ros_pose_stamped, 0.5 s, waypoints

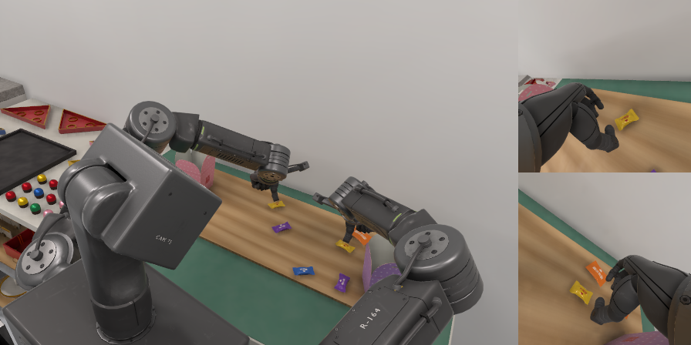R 643 -64 64, 1 0 -100, 100 -6 1, 20, tips 14 17 90, 14 62 91, 5 37 62, -8 34 55, -18 33 50. L 647 192 62, 15 -9 -98, -52 -85 0, 20, tips 14 -16 91, 14 -61 92, 5 -37 62, -8 -33 56, -18 -33 50. Base. Camera -105 -299 734, 68 48 -56, 60 -80 5
right_pose: {position: {x: 0.6429, y: -0.0642, z: 0.0635}, orientation: {x: 0.728, y: 0.686, z: 0.001, w: 0.003}}
right_gripper: {position: 0.0204}
right_thumb: {thumb_x: 0.0135, thumb_y: 0.0166, thumb_z: 0.0902}
right_index: {index_x: 0.0136, index_y: 0.0622, index_z: 0.0914}
right_middle: {middle_x: 0.0053, middle_y: 0.0368, middle_z: 0.0619}
right_ring: {ring_x: -0.0083, ring_y: 0.0340, ring_z: 0.0551}
right_little: {little_x: -0.0182, little_y: 0.0329, little_z: 0.0496}
left_pose: {position: {x: 0.6472, y: 0.1920, z: 0.0625}, orientation: {x: 0.959, y: -0.269, z: 0.084, w: 0.023}}
left_gripper: {position: 0.0200}
left_thumb: {thumb_x: 0.0136, thumb_y: -0.0165, thumb_z: 0.0907}
left_index: {index_x: 0.0136, index_y: -0.0615, index_z: 0.0919}
left_middle: {middle_x: 0.0054, middle_y: -0.0366, middle_z: 0.0623}
left_ring: {ring_x: -0.0082, ring_y: -0.0334, ring_z: 0.0558}
left_little: {little_x: -0.0180, little_y: -0.0328, little_z: 0.0497}
base: {forward: 0.0000, left: 0.0000, turn_left: 0.000}

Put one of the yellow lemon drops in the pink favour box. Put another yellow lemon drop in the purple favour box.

right_pose: {position: {x: 0.6453, y: -0.0515, z: 0.0072}, orientation: {x: 0.728, y: 0.686, z: 0.006, w: 0.004}}
right_gripper: {position: 0.0209}
right_thumb: {thumb_x: 0.0136, thumb_y: 0.0181, thumb_z: 0.0902}
right_index: {index_x: 0.0135, index_y: 0.0607, index_z: 0.0914}
right_middle: {middle_x: 0.0053, middle_y: 0.0369, middle_z: 0.0620}
right_ring: {ring_x: -0.0083, ring_y: 0.0339, ring_z: 0.0551}
right_little: {little_x: -0.0180, little_y: 0.0322, little_z: 0.0490}
left_pose: {position: {x: 0.6674, y: 0.1848, z: 0.0069}, orientation: {x: 0.959, y: -0.271, z: 0.085, w: 0.020}}
left_thumb: {thumb_x: 0.0135, thumb_y: -0.0180, thumb_z: 0.0907}
left_index: {index_x: 0.0136, index_y: -0.0600, index_z: 0.0919}
left_middle: {middle_x: 0.0054, middle_y: -0.0367, middle_z: 0.0619}
left_little: {little_x: -0.0183, little_y: -0.0329, little_z: 0.0495}
base: {forward: -0.0002, left: 0.0000, turn_left: 0.000}
